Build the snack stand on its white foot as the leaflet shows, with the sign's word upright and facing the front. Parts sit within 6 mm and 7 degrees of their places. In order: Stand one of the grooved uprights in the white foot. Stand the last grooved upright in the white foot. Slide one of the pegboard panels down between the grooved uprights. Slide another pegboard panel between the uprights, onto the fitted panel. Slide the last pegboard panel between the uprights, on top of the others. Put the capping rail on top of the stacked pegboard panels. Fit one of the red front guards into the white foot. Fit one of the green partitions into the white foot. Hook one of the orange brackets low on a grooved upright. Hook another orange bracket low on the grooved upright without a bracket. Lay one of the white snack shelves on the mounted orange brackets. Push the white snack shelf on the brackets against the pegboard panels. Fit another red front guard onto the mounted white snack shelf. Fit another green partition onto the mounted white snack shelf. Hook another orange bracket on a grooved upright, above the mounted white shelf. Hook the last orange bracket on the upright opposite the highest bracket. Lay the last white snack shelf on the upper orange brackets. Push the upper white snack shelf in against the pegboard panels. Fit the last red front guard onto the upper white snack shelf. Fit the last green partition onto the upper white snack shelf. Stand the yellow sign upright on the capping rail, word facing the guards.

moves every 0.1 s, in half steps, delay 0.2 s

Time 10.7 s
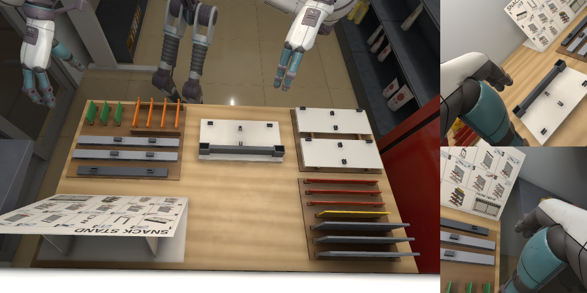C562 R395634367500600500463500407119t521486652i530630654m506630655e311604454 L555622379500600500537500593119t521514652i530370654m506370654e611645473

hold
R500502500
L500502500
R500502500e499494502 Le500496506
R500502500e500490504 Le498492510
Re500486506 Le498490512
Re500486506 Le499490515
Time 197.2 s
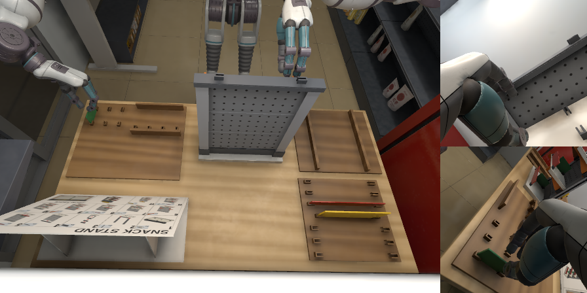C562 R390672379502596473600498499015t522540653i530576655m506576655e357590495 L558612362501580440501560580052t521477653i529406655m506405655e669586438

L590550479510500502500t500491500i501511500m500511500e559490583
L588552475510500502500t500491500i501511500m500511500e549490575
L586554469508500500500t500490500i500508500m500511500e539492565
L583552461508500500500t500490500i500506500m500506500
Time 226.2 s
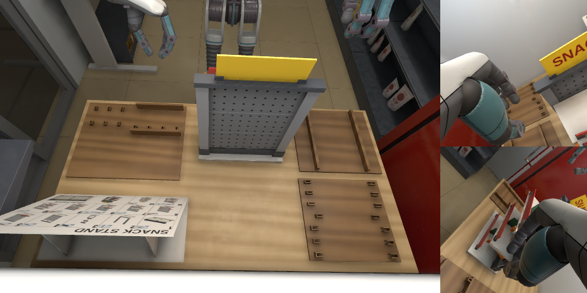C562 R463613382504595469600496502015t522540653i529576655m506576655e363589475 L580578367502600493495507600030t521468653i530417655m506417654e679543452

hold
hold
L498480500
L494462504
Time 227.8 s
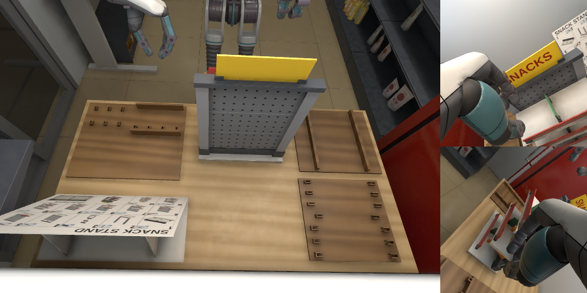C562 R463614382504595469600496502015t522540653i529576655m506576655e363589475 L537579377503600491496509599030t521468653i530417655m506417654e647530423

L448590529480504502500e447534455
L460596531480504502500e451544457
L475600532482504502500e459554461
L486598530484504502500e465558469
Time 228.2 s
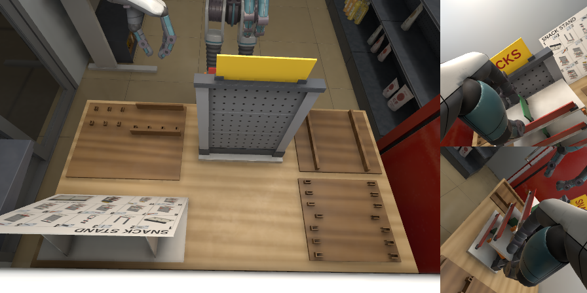C562 R463613382504595469600496502015t522540653i529576655m506576655e363589475 L524598382502597477499523597030t521468653i530417655m506417654e635537413

L496586524488504500500e476552476
L502568516492502500500e486544484
L504546502494500500500e494532492
L504528492e500518498
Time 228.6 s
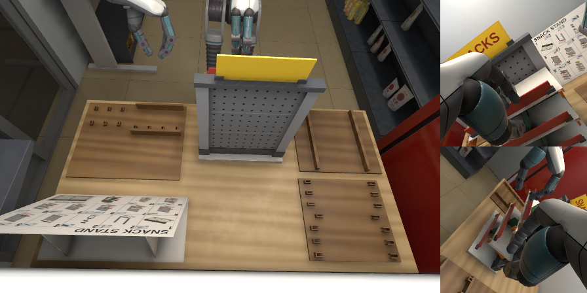C562 R463613382504595469600496502015t522540653i529576655m506576655e363589475 L521619388500594466501534594030t521468653i530417655m506417654e630548407

L502514492e502506500
hold
hold
hold
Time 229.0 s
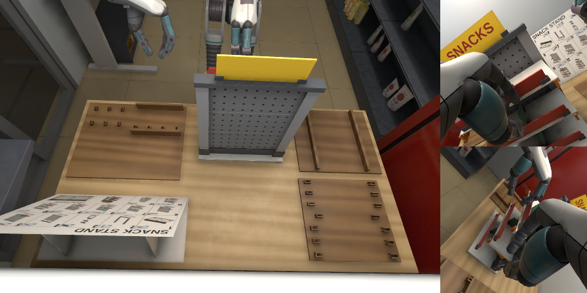C562 R463613382504595469600496502015t522540653i529576655m506576655e363589475 L522623387501594465501535594030t521468653i530417655m506417654e630550407

L498498492
L498498484502500500500
L498498484
L500498488
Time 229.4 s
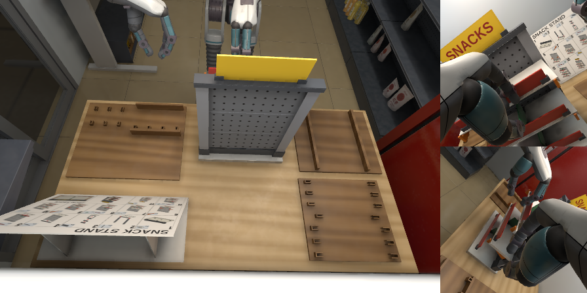C562 R463613382504595469600496502015t522540653i529576655m506576655e363589475 L522622385501594466501534594030t521468653i530417655m506417654e630550407

L500498492
L500498494
L500500496
L500500496
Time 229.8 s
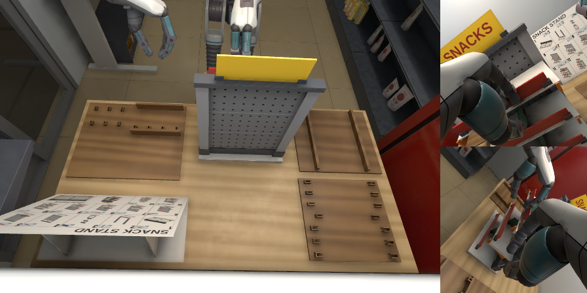C562 R463613382504595469600496502015t522540653i529576655m506576655e363589475 L522622383501594466501534594030t521468653i530417655m506417654e630550407

L500500494
L500500494
hold
hold
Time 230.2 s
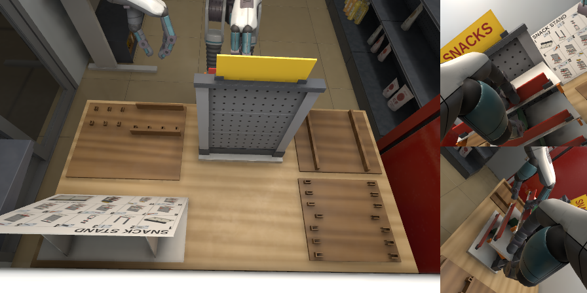C562 R463613382504595469600496502015t522540653i529576655m506576655e363589475 L522622382501594466501534594030t521468653i530417655m506417654e631550408

L500500502
hold
L500500502
L500500504
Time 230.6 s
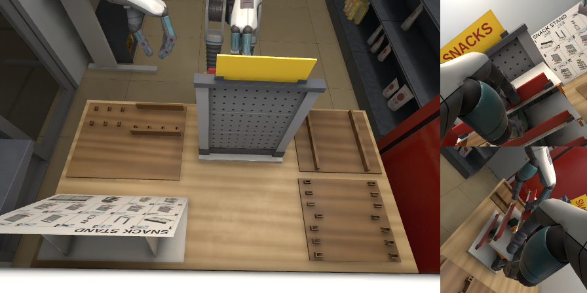C562 R463613382504595469600496502015t522540653i529576655m506576655e363589475 L522622382500594466501534594030t521468653i530417655m506417654e631550408

hold
L498500506
L500500516e496496498
L500500528e494496496
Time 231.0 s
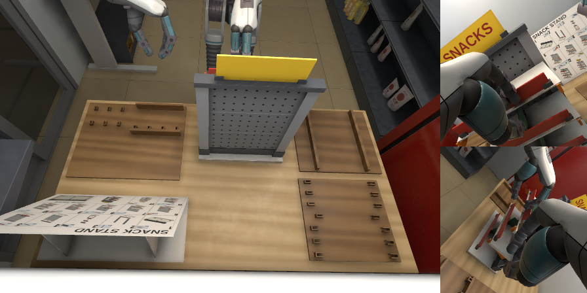C562 R463613382504595469600496502015t522540653i529576655m506576655e363589475 L522622383500594466501534594030t521468653i530417655m506417654e631551407

L500500530e494500496
L500500528e494502496
L500500516500500500500e496500498
Le498500498
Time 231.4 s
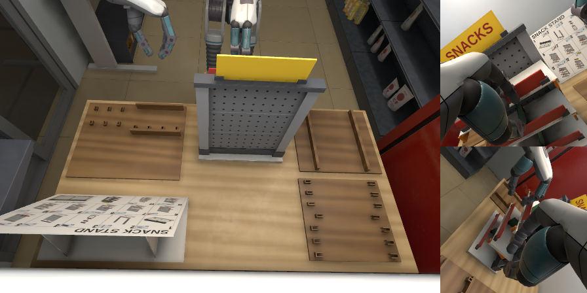C562 R463613382504595469600496502015t522540653i529576655m506576655e363589475 L522622389500594466501534594030t521468653i530417655m506417654e629550407

hold
L500500500
L500498502
L498498510
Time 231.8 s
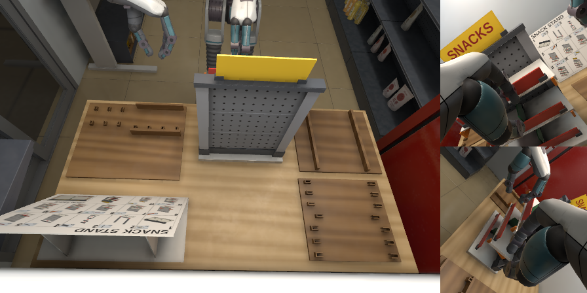C562 R463613382504595469600496502015t522540653i529576655m506576655e363589475 L522622390500594466501534594030t521468653i530417655m506417654e629550406

L492492516
L474476512
L458458503502500500500e460470489
L460444489504500500500e470460494
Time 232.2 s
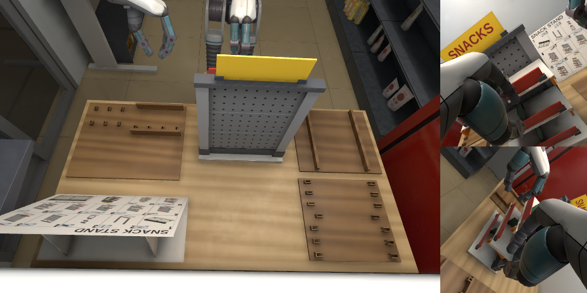C562 R463613382504595469600496502015t522540653i529576655m506576655e363589475 L519620392500594466501534594030t521468653i530417655m506417654e626550405

L472436478504500500500e490458504
L502442470504500500500e522466516
L531446465502500500500e554472529
L567464461504500500500e587488545
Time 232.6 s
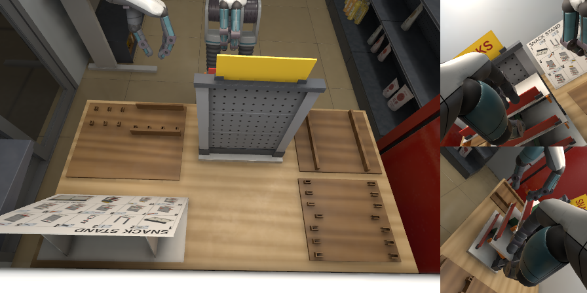C562 R462614382504595469600496502015t522540653i529576655m506576655e363589475 L513609389500595468501532595030t521468653i530417655m506417654e623541406

L589474459504500502500e611498560
L601492460506500502500e617512568
L605506464e615520574
L604520468504500500500e605532574
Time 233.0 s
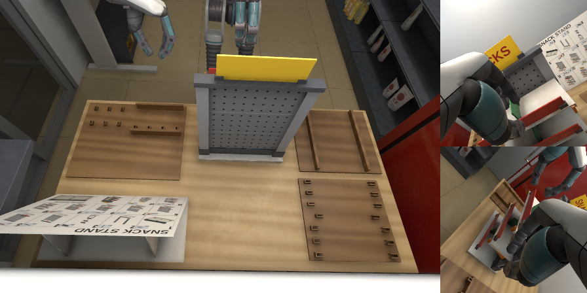C562 R463613382505595469600496502015t522540653i529576655m506576655e363589475 L528601381500596471501529596030t521468653i530417655m506417654e645540418

L602526472e597534578
L602538478502500500500e591538581
L600546482e581542581
L594556485e571546577
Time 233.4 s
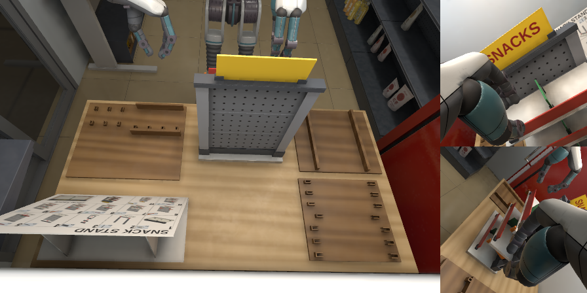C562 R463613382505595469600496502015t522540653i529576655m506576655e363589475 L550606374500597474501526597030t521468653i530417655m506417654e666547435

L590560487e563544577
L584572493e555546573
L578576499e547544569
L572566503
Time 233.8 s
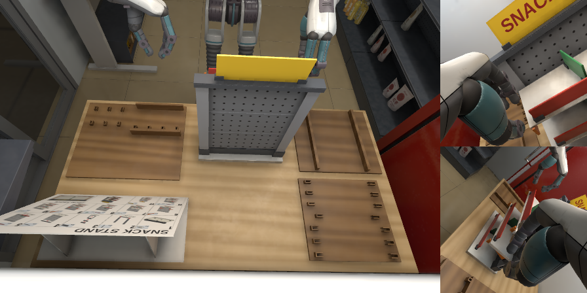C562 R463613382504595469600496502015t522540653i529576655m506576655e363589475 L573621372500597474501526597030t521468653i530417655m506417654e680557451

L568550503
L560530503
L548512501
L526502500
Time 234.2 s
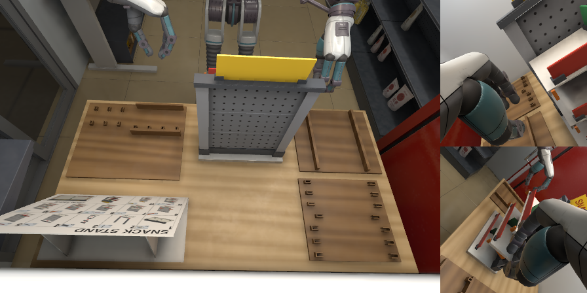C562 R463613382504595469600496502015t522540653i529576655m506576655e363589475 L586632372500597474501526597030t521468653i530417655m506417654e688564465

hold
hold
hold
hold
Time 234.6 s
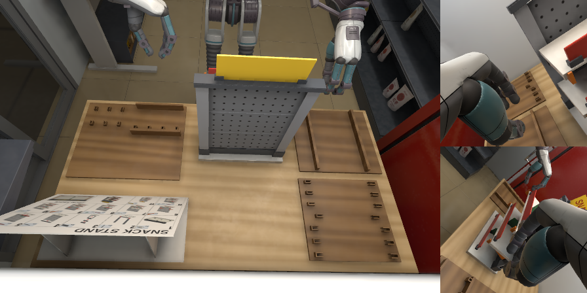C562 R463613382504595469600496502015t522540653i529576655m506576655e363589475 L591633372500597474501526597030t521468653i530417655m506417654e690565469

hold
hold
hold
hold
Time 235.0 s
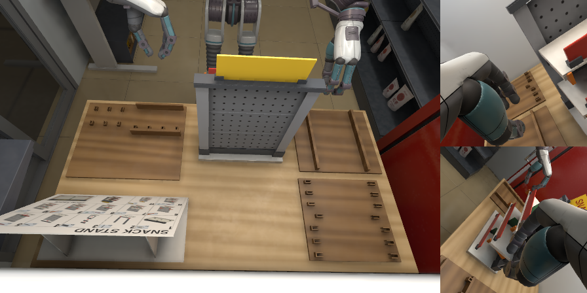C562 R463613382504595469600496502015t522540653i529576655m506576655e363589475 L591633372500597474501526597030t521468653i530417655m506417654e690564469

hold
hold
hold
hold
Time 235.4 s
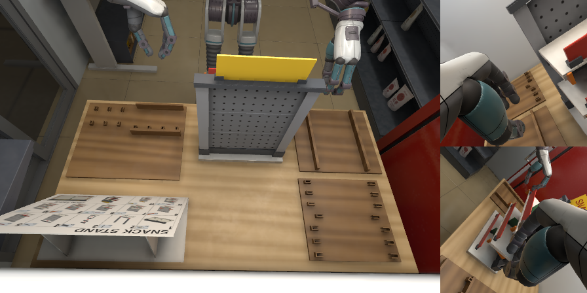C562 R463613382504595469600496502015t522540653i529576655m506576655e363589475 L591633372500597474501526597030t521468653i530417655m506417654e690564469

hold
hold
hold
hold
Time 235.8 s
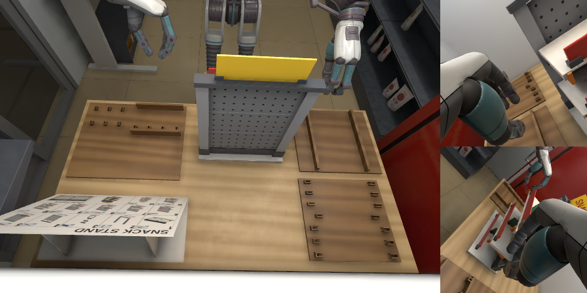C562 R463613382504595469600496502015t522540653i529576655m506576655e363589475 L591633372500597474501526597030t521468653i530417655m506417654e690564469

done
